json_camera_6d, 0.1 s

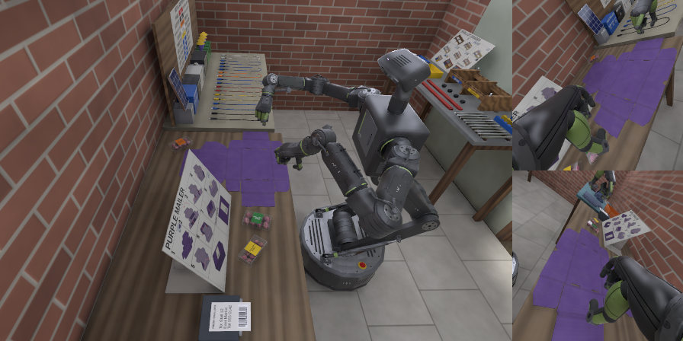R 48 -240 1405, -9 84 54, -21 51 -83, 30, tips 16 15 108, 16 77 108, 6 43 75, -10 41 66, -21 39 60. L 120 -21 1057, -9 69 72, 84 44 -32, 30, tips 16 -15 108, 16 -77 108, 6 -44 74, -10 -40 66, -21 -39 59. Base. Camera 905, 4 -73 -68
{"right": {"position": [0.048, -0.240, 1.405], "rotation": [0.973, 0.188, -0.136, -0.215, 0.511, -0.832], "gripper": 0.030, "thumb": [0.016, 0.015, 0.108], "index": [0.016, 0.077, 0.108], "middle": [0.006, 0.043, 0.075], "ring": [-0.010, 0.041, 0.066], "little": [-0.021, 0.039, 0.060]}, "left": {"position": [0.120, -0.021, 1.057], "rotation": [0.542, -0.576, 0.612, 0.836, 0.444, -0.323], "gripper": 0.030, "thumb": [0.016, -0.015, 0.108], "index": [0.016, -0.077, 0.108], "middle": [0.006, -0.044, 0.074], "ring": [-0.010, -0.040, 0.066], "little": [-0.021, -0.039, 0.059]}, "base": [0.000, 0.000, 0.000]}

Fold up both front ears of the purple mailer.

{"right": {"position": [0.032, -0.235, 1.409], "rotation": [0.972, 0.192, -0.134, -0.216, 0.511, -0.832], "gripper": 0.022, "thumb": [0.016, 0.020, 0.108], "index": [0.016, 0.072, 0.106], "middle": [0.006, 0.043, 0.073], "ring": [-0.010, 0.041, 0.065], "little": [-0.021, 0.039, 0.059]}, "left": {"position": [0.119, -0.016, 1.080], "rotation": [0.665, -0.515, 0.541, 0.742, 0.542, -0.395], "gripper": 0.023, "thumb": [0.016, -0.019, 0.107], "index": [0.016, -0.073, 0.107], "middle": [0.006, -0.044, 0.073], "ring": [-0.010, -0.040, 0.065], "little": [-0.021, -0.039, 0.058]}, "base": [0.000, 0.000, 0.000]}
